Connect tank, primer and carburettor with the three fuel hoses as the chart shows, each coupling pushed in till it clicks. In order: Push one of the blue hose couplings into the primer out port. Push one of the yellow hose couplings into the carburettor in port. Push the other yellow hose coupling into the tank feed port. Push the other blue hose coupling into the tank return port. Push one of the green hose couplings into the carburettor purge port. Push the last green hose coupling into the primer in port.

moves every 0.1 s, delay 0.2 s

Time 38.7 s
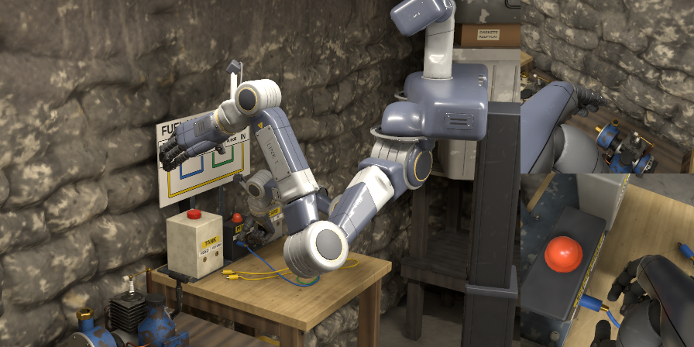C517 R491712780450587496556536575013t517527607i517567608m506543570r490541561l478540555e563666712 L466601626490571570598496518096t515512623i521394624m504394625r487393622l472396602e526630563

R496500463512476502500m500500501r500500502
R489508464511475500500
R486516467511475498500l501500501
R485520472510476497500m500500501
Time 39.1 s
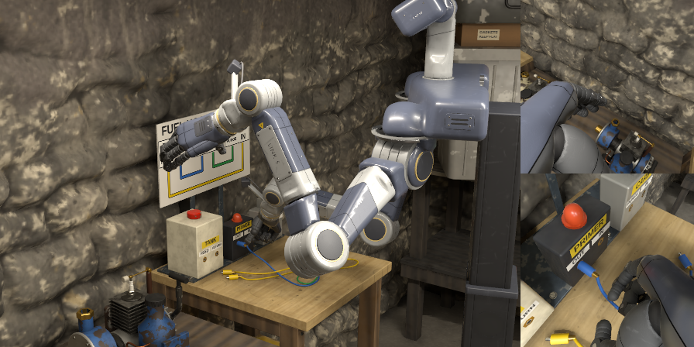C517 R493708765449586497529521593013t517527606i517567608m506543573r490540565l478539559e581674707 L467601626490570570598496518096t515512623i521394624m504394625r487393622l472396602e526630563

R488520480509479497500
R492520487507483497500
R496517493505488498500
R499513498504492499500
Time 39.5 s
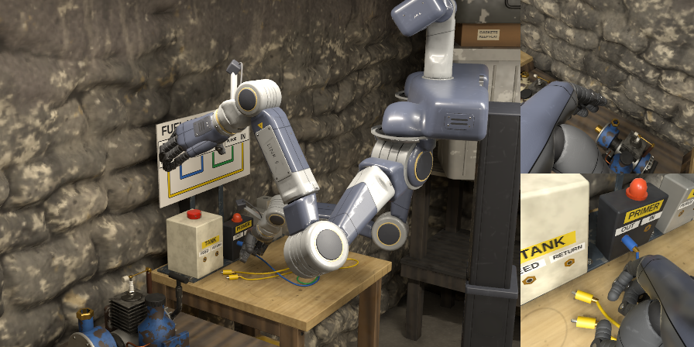C517 R487716753455589493495506600013t517527606i517567608m506543574r490540566l479539559e588675708 L466601626490571570598496518096t515512623i521394624m504394625r487393622l472396602e526630563

R501507500502496499500
hold
hold
hold
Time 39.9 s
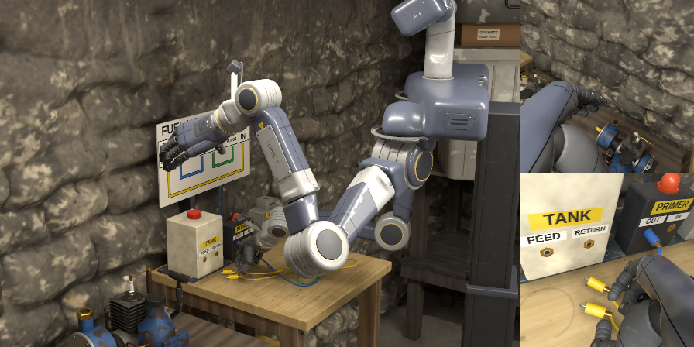C517 R485722751458591493482500598013t517527606i517567608m506543574r490540566l479539559e589676709 L466601626490571570598496518096t515512623i521394624m504394625r487393622l472396602e526630563

hold
hold
R501499501
hold
R501499501
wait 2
R498502503500498500500
R495505504500496500500
R495508504500495500500
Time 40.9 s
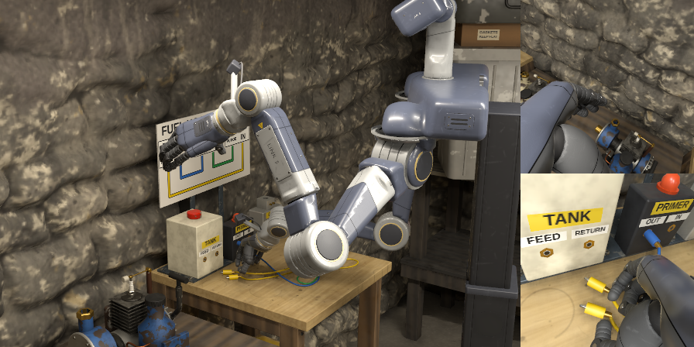C517 R485721751459591492482500598013t517527606i517567608m506543574r490540566l479539559e589676709 L466601626490570570598496518096t515512623i521394624m504394625r487393622l472396602e526630563

R497510503500495501500
R499510502
R501509500500499500500
R501508498
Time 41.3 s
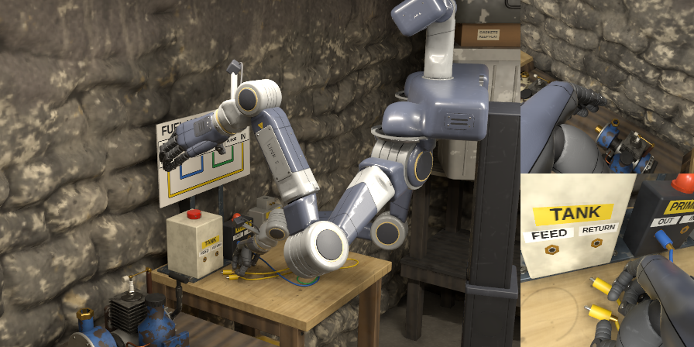C517 R483725752459591490476500597013t517527606i517567608m506543574r490540566l479539559e587675709 L466601626490571570598496518096t515512623i521394624m504394625r487393622l472396602e526630563

R502507497
R502505496
R503504496
R502505497
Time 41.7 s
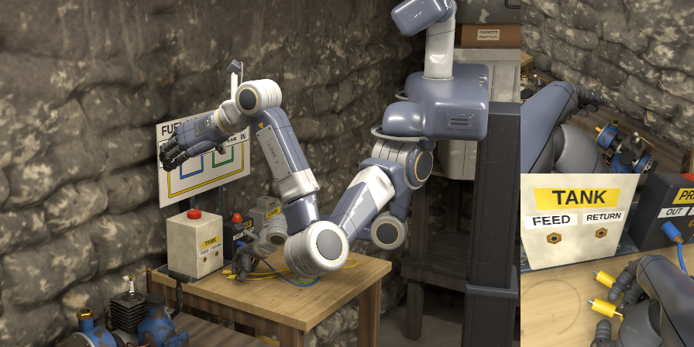C517 R483729752459591489475500597013t517527606i517567608m506543574r490540566l479539559e587675709 L466601626490571570598496518096t515512623i521394624m504394625r487393622l472396602e526630563

R501504499
R501502500
hold
Ri499499500
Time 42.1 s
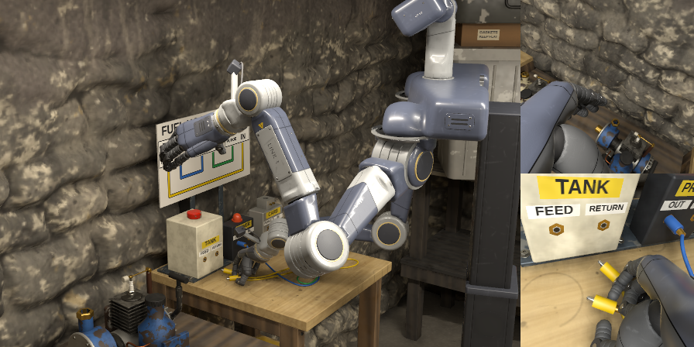C517 R483730750459591490475500597013t517527606i518567608m506543574r490540566l479539559e587676709 L466601626490570570598496518096t515512623i521394624m504394625r487393622l472396602e526630563

hold
Rt500504500i500496500
Rt500505500i500495500
Ri500497500
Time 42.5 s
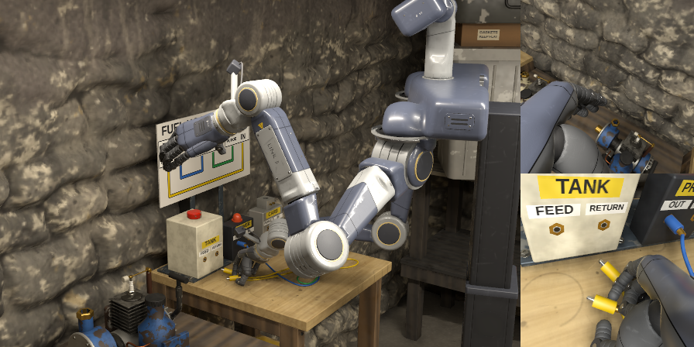C517 R483730750459591490475500597013t517527606i517567608m506543574r490540566l479539559e587676709 L466601626490570570598496518096t515512623i521394624m504394625r487393622l472396602e526630563

Ri500501500
hold
Rt500502500
Rt500502500
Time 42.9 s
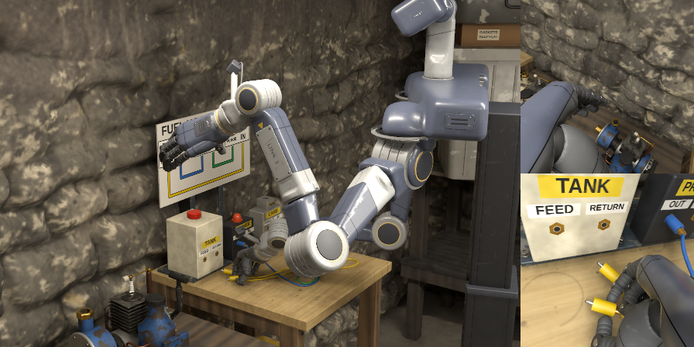C517 R483731750459591490475500597006t517532606i518564608m506543574r490540566l479539559e587676709 L466601626490570570598496518096t515512623i521394624m504394625r487393622l472396602e526630563

Rt500502500
Rt500502500
Rt500502500
hold
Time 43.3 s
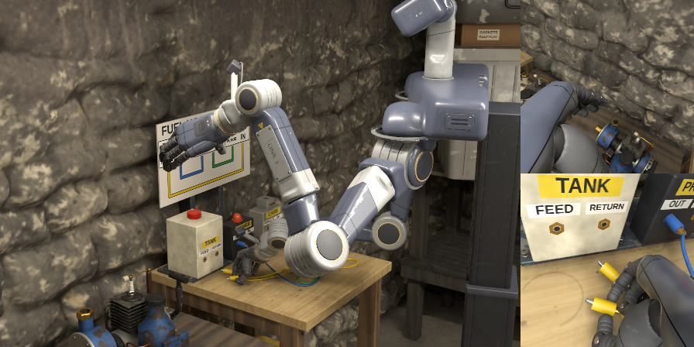C517 R483731750459591489475500597005t518534606i518565608m506543574r490540566l479539559e587676709 L466601626490570570598496518096t515512623i521394624m504394625r487393622l472396602e526630563

hold
Rt500501500
Rt500497500i500499500
Rt500500499i500496499m500500499r500500499l500500499
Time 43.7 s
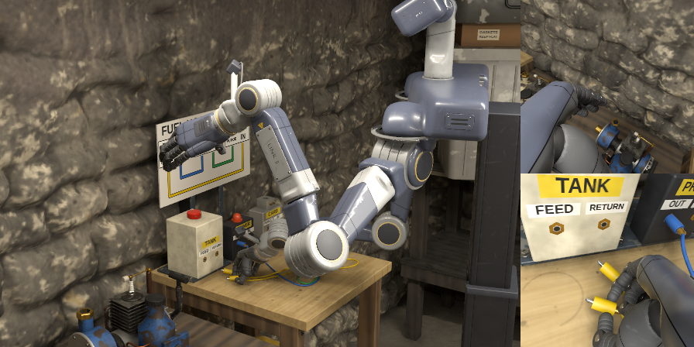C517 R483731750459591490475500597004t518536606i518565608m506543574r490540566l479539559e587676709 L466601626490570570598496518096t515512623i521394624m504394625r487393622l472396602e526630563

Rt500503498i501494498m500500497r500500497l500500497
Rt500503498i500496498m500500497
Rt500502499i500498499m500500497r500500497l501500497
R501498500m500500497r500500497
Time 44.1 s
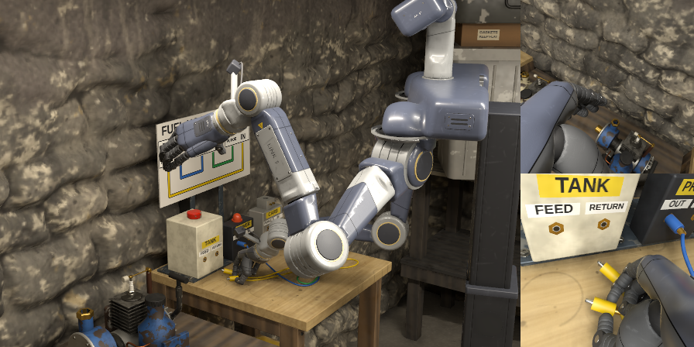C517 R483731750459591490475500597003t518535606i518562607m506543573r490540565l479539558e587676709 L466601626490571570598496518096t515512623i521394624m504394625r487393622l472396602e526630563

R501496500m500500497l500500498
R501493501m500500497r500500497l500500498
R501490501m500500497r500501498l500501498
R501487501
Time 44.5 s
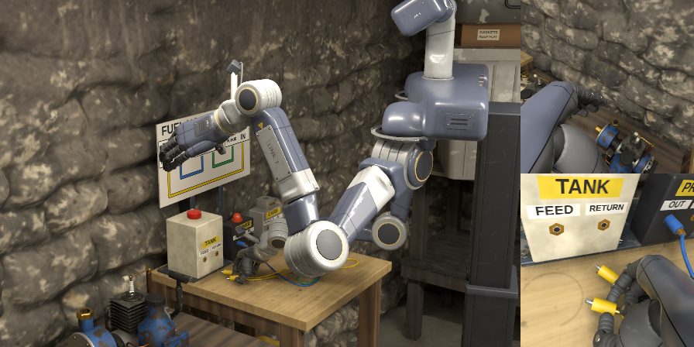C517 R483730750459591489475500597002t517535605i518562607m506543569r490540561l479540555e588676709 L466601626490570570598496518096t515512623i521394624m504394625r487393622l472396602e526630563

R501487500
R501488500m500501499r500501499
R501492501
hold
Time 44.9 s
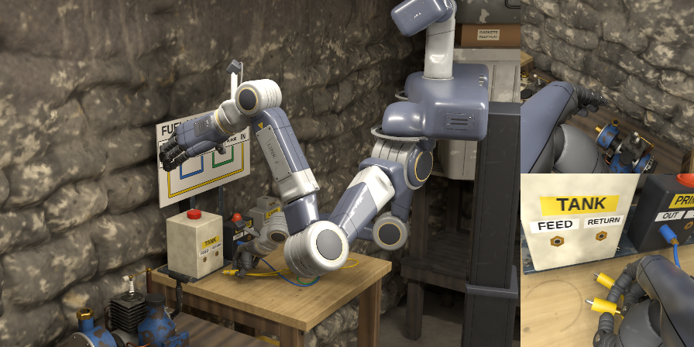C517 R483725750459591489475500597002t517535605i518562607m506543566r490541559l479541553e588676709 L466601626490571570598496518096t515512623i521394624m504394625r487393622l472396602e526630563

hold
hold
R506488505497505501500
R512477511495511503500
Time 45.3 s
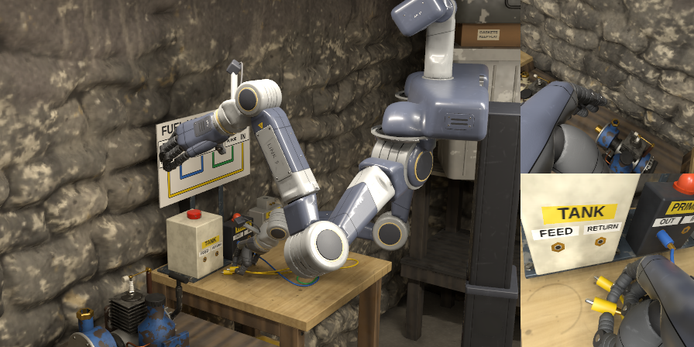C517 R483723750459591489475500597003t517535605i518562607m506544565r490542559l479541553e588676709 L466601626490570570598496518096t515512623i521394624m504394625r487393622l472396602e526630563

R522473522493516504500
R531475533492519505500t500503499i500497499r499501499l500501499
R535480540492519504500t500502499
R537486543493517503500t500503499m500500499r500501499
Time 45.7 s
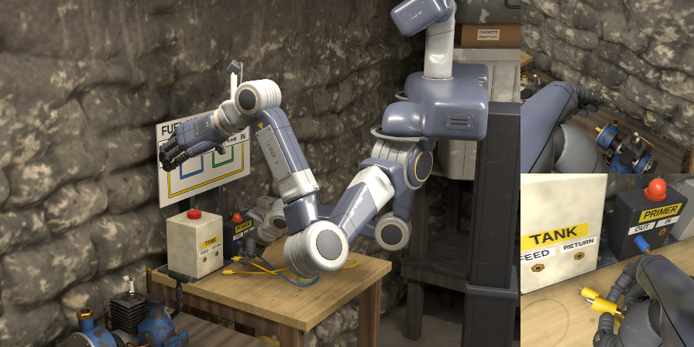C517 R488716755454588490489506599003t518535605i518562607m506544565r490542559l479541553e590676709 L466601626490570570598496518096t515512623i521394624m504394625r487393622l472396602e526630563

R537490544494516501500t500502499m500501498r500500499l500500499
R536493544494515501500m500500499e495499499
R535496545494514500500l501500500
R534498545494513499500m500500501r500500501
